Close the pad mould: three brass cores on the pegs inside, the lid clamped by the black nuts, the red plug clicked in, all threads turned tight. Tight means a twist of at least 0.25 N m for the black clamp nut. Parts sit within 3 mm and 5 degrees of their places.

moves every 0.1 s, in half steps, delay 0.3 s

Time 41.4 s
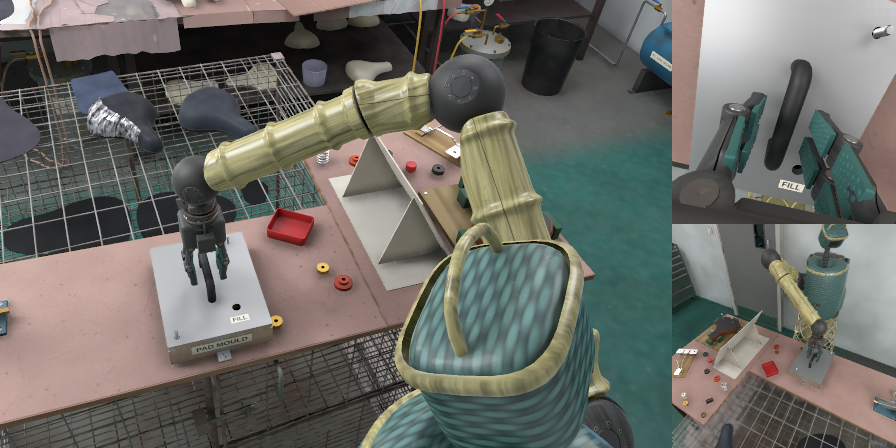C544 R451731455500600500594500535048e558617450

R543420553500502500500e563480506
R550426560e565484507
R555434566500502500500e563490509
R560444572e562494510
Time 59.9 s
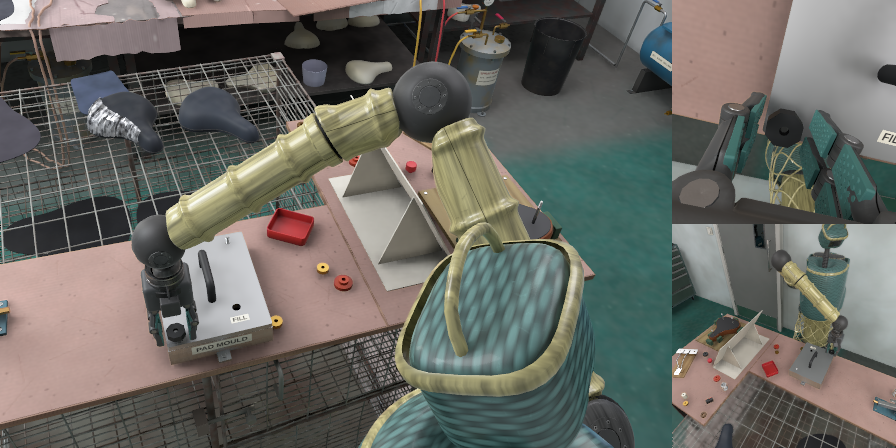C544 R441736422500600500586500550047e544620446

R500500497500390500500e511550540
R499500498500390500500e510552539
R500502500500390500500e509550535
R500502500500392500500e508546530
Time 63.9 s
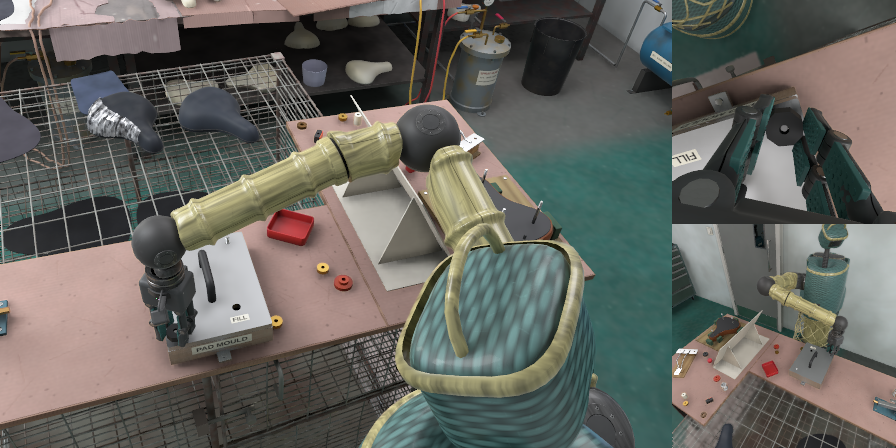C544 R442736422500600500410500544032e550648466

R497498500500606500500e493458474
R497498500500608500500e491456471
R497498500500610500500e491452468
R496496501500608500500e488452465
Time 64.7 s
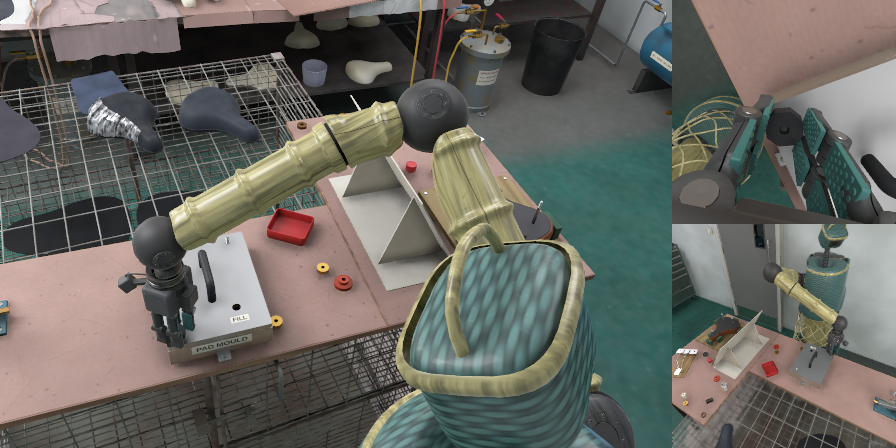C544 R442736421500600500539500592032e547632456

R497496503503610500500e484446442
R497496503503610500500
R497494503503610500500e478444432
R497494503502610499500
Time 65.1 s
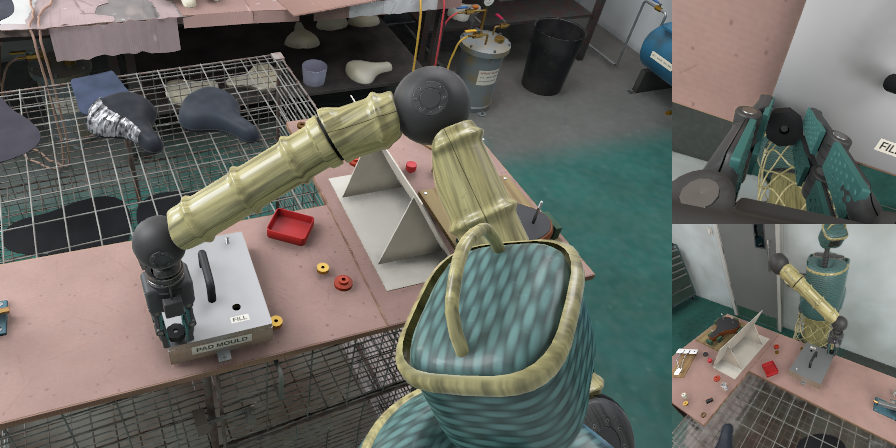C544 R442736421500600499595500532031e544621446

R497494503502610499500e474450422
R497494503502610499500
R498494501502610499500e471458414
R498494501502610499500
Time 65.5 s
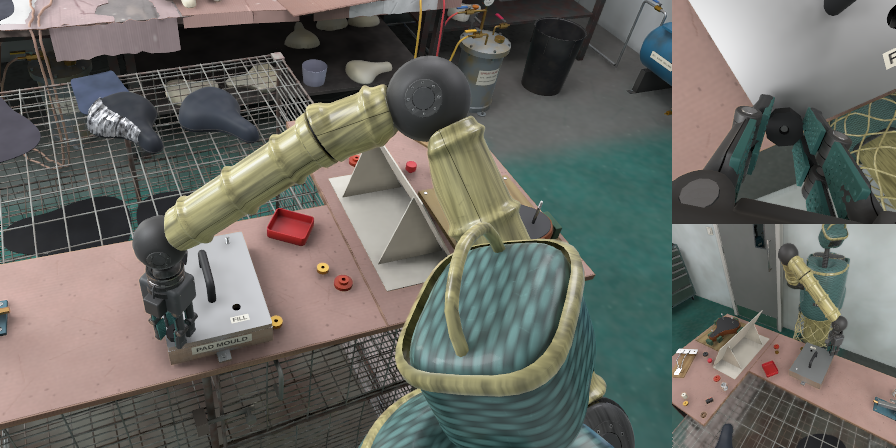C544 R442736421499600499587500451031e540610432

R498492501500606497500e469470416
R498492501500570497500e480484446
hold
R498492501
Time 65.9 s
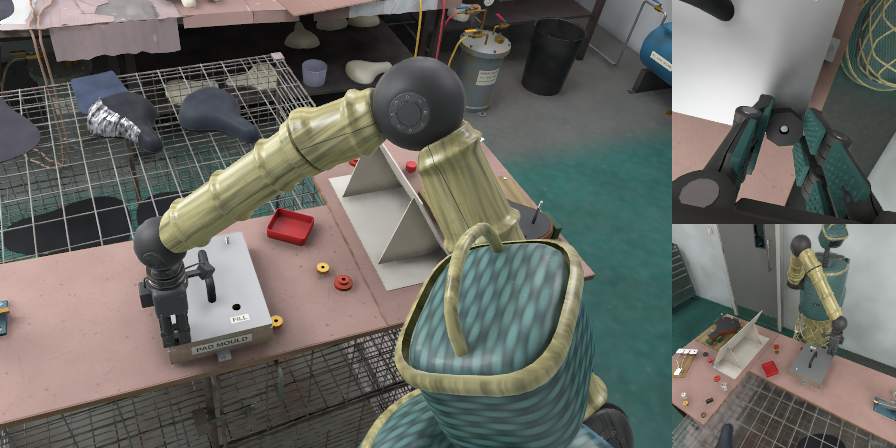C544 R442737421499600500512500401031e532600410

hold
R498492501500500500515
hold
hold
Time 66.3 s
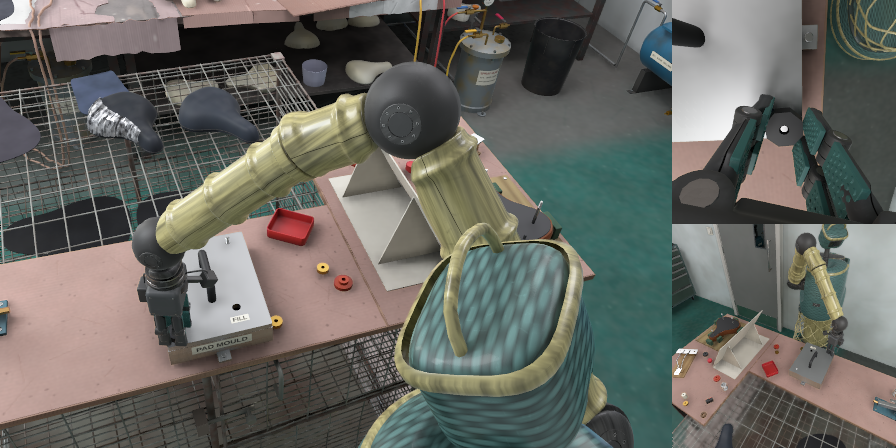C544 R442737421500600500501500400031e531599408

hold
R499502498500494500500
R499502498500456500500
R502502499502414499500e524522567
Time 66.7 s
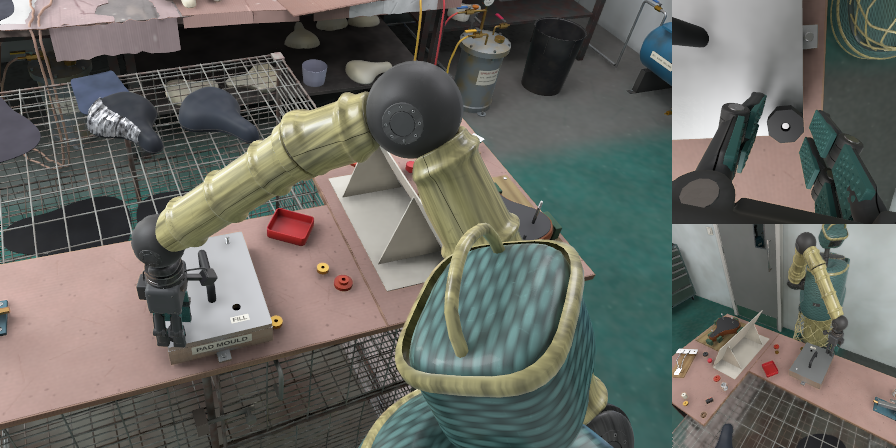C544 R441735422500600500501500400047e531599408

R501500502500394500500
R501500502500390500500e531536584
R500500500500390500500
R500500497500390500500e527546577
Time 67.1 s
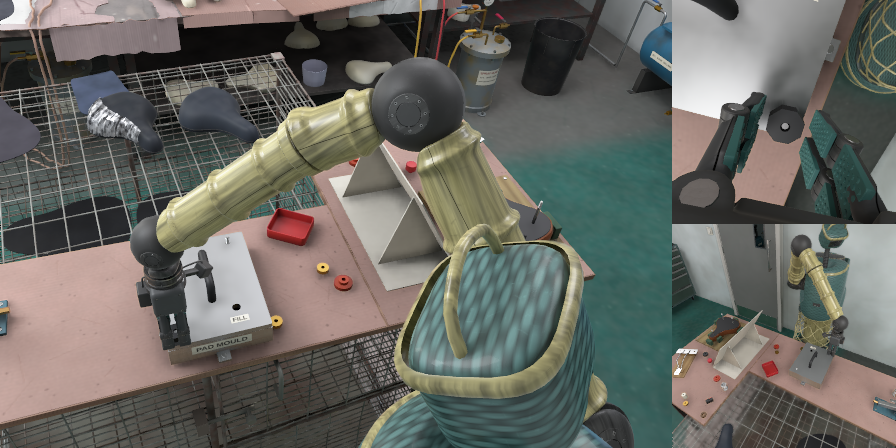C544 R441736422500600500552500415047e535603419

R500502500500390500500
R501502502500390500500e521552569
R500500497500390500500e519554568
R500500497500390500500e517554559
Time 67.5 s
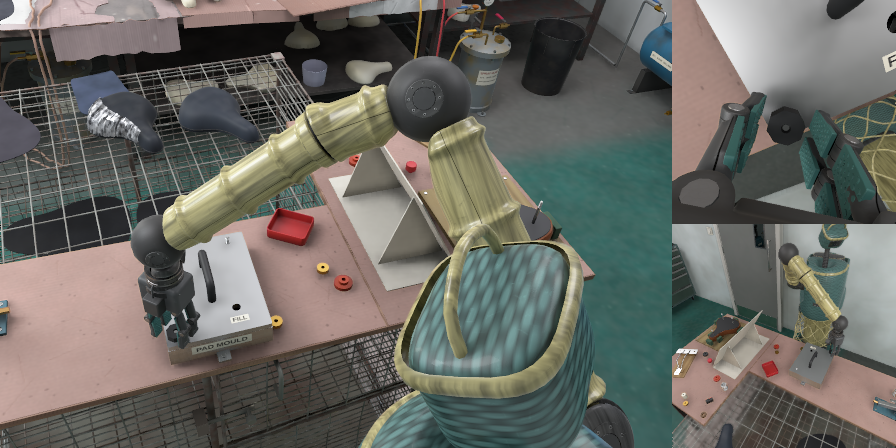C544 R441736422500600500598500482047e541612436

R500502500500392500500e515554553
R500500500500390500500e514554549
R500500500500390500500e511552543
R499502498500390500500e509552540
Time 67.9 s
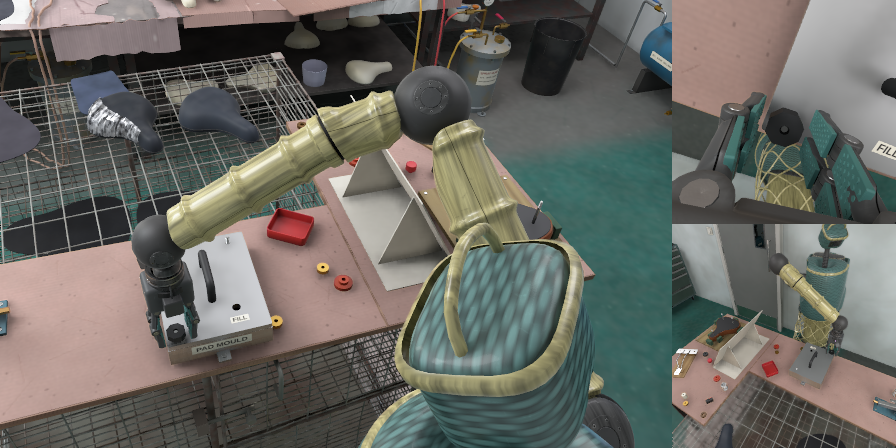C544 R441736421500600500579500561047e545624449

R500500500500394500500e507550536
R500500500500394500500e506546532
R502502499500394500500e506546529
R500500497500396500500e503544524
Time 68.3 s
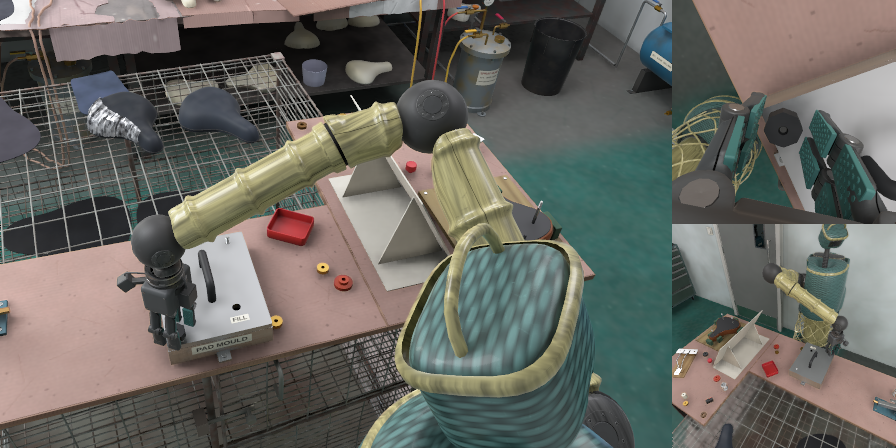C544 R441736422500600500519500598047e547632456

R499500498500394500500e504542523
R500500500501396502500e504540520
R502502499500396500500
R500500500500396500500e502538517
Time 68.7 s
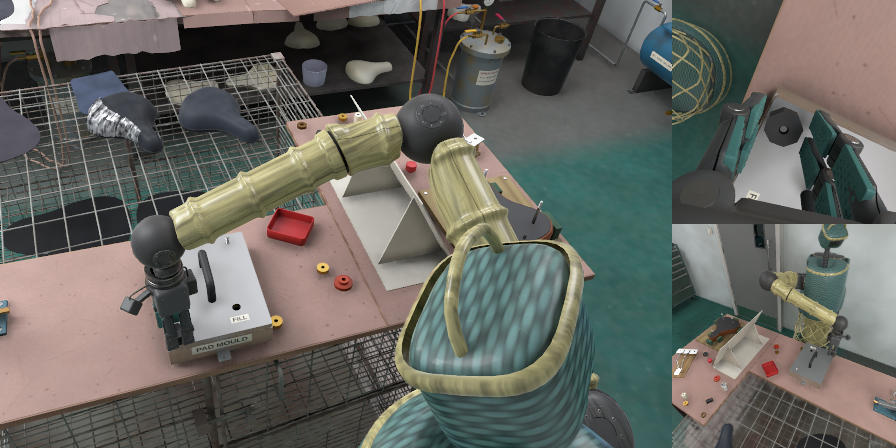C544 R441736422500600500442500582047e549642463

R500500500500396500500
R502502499500394500500e500538516
R499500498500396500500
R499500498500396500500e501536513
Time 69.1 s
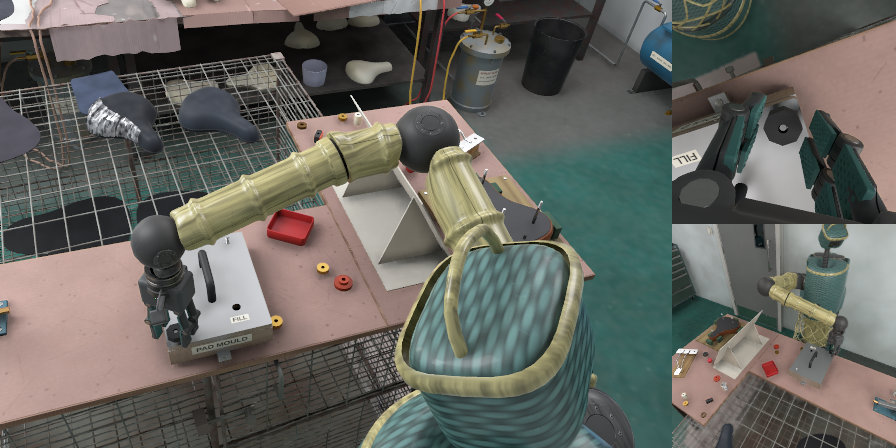C544 R442736422500600500400500506047e550652467

R500500500500396500500
R502502499500394500500e502534511
R500498500500396500500
R500500500500398500500e498528507
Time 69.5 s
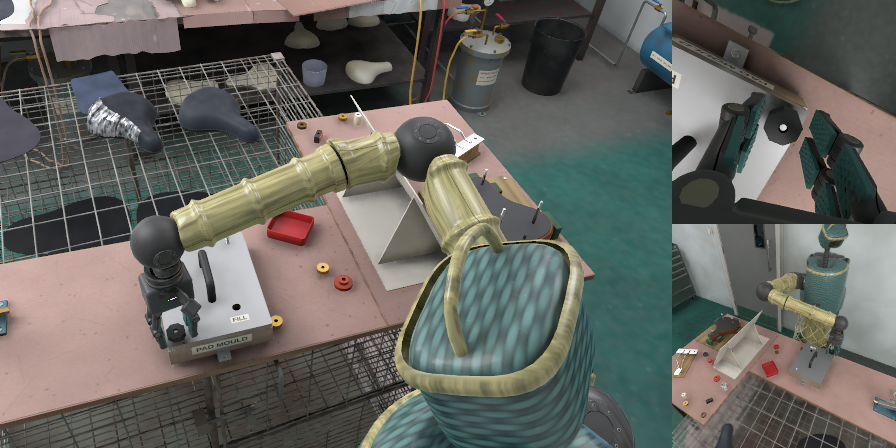C544 R441736421500600500419500441047e550658470

R499500498500406500500
R500502500500440500500
R500500500e500510503
Re498508501
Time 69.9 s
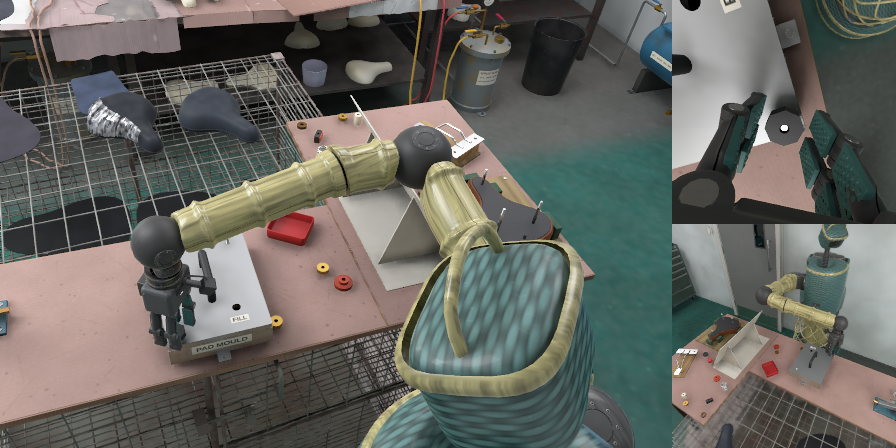C544 R441736422500600500492500400047e550665472

hold
R499498498500500500476
hold
R500500500
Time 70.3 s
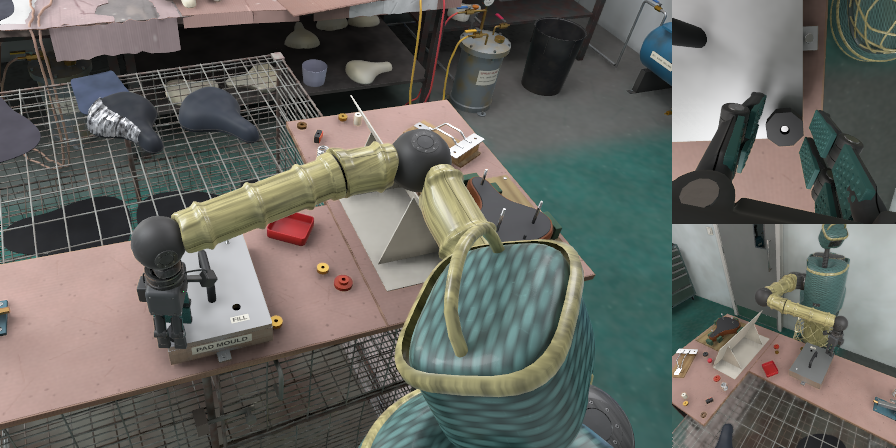C544 R441736422500600500502500400047e550667472

hold
R500500500500508500500
R500500500500542500500
R502500499500580500500e502482496
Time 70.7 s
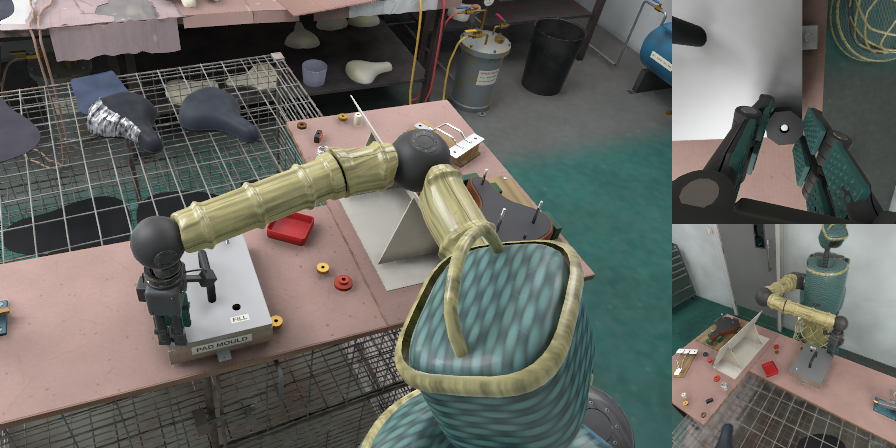C544 R441736422500600500502500400032e550667472

R502500499500600500500
R502500499500604500500e503476495
R502500499500604500500
R502500499500604500500e499472490
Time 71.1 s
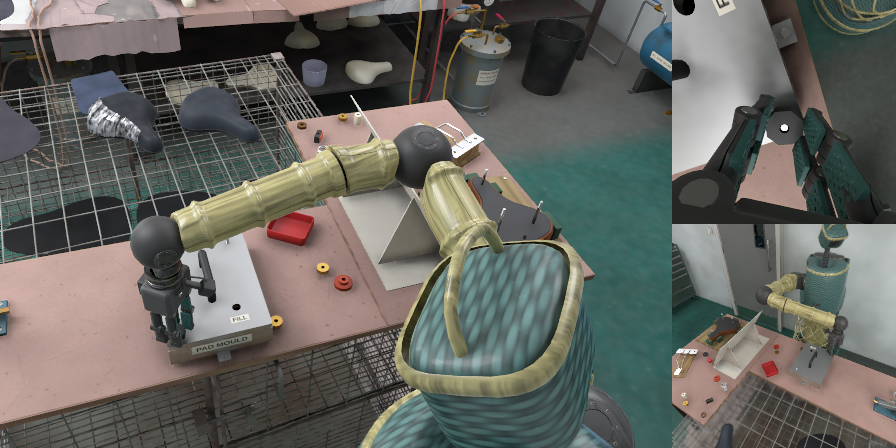C544 R441736422500600500453500412032e550662471

R502500499500606500500
R499500498500606500500e498468489
R499500498500606500500e498470489
R499500498500606500500e498466486
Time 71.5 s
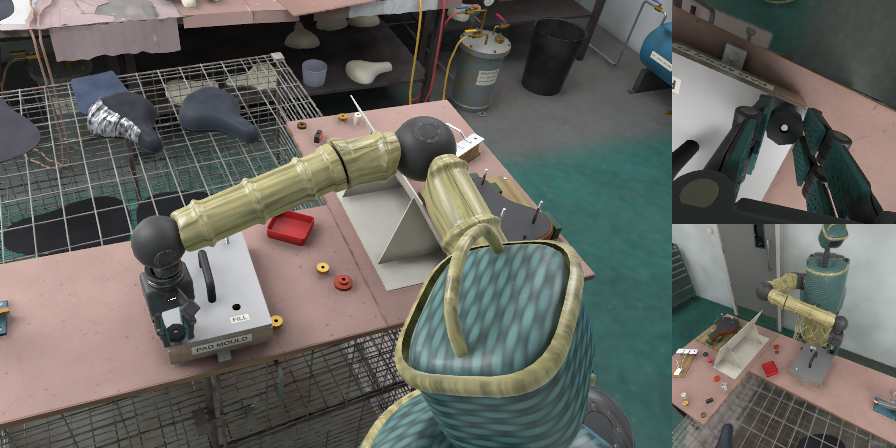C544 R441736422500600500407500463032e550658470

R499498498500604500500e498462483
R499498498500604500500e494462481
R497498500500604500500e494460478
R497498500500606500500e493460477
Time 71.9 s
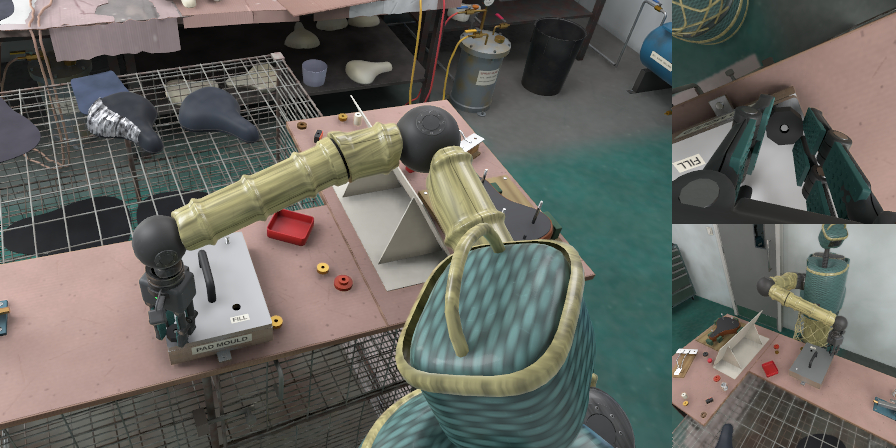C544 R442736422500600500409500541032e550651467

R497498500500606500500
R497498500500606500500e492456473
R496498501500604500500
R496498501500606500500e490454467
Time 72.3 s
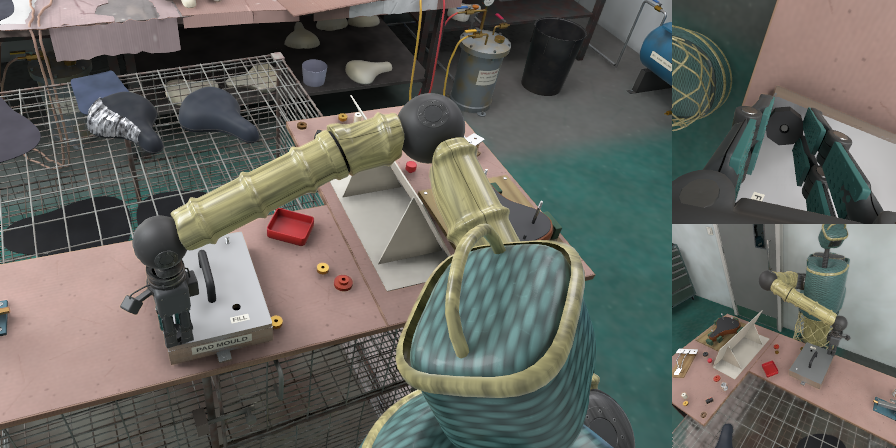C544 R442736422500600500465500594032e549642463

R496498501500608500500e490454464
R496496501500612500500e487450458
R496496501500610500500
R497496503501610502500e485446449
